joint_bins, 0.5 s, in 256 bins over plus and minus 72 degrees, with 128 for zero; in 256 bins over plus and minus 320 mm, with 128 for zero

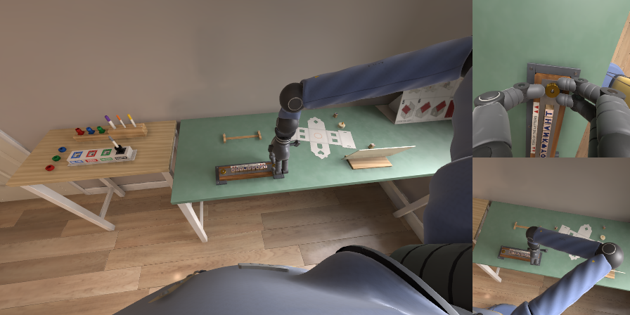R joints 101 49 -120 126 -68 -6 -18, 580 -259 829, 0 0 -100, -100 -4 0, 19, tips 0 -22 158, 15 18 160, -15 19 160. Torso joints 688. Base. Camera 131 -17 1497, 62 -8 -78, -14 -99 0

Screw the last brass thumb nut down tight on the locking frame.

131 126 124 128 131 129 41 30 128 128 128 128 128 128 128 128 128 128 128 128 128
